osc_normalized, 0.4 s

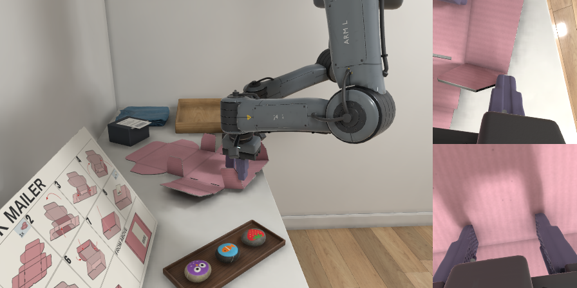R 309 -14 15, 0 0 -100, -2 -100 0, 70. L 233 116 66, -1 -17 -99, -100 1 1, 0. Base. Camera -82 937 535, 40 -83 -39, -90 -44 1

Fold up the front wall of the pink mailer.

[0.000, 0.000, 0.000, 0.000, 0.000, 0.000, -0.48, 0.223, -0.015, 0.099, 0.000, 0.000, 0.000, 0.99, 0.000, 0.000, 0.000]
